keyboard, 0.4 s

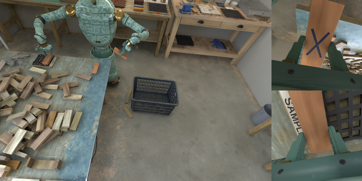R -768 1000 1168, -1 100 -1, -100 0 5, 46. L -53 869 1137, -59 81 2, -3 1 -100, 46. Base. Camera 1788, 7 78 62, 100 -10 0

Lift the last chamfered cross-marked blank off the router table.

R> f7 x10 L> x10
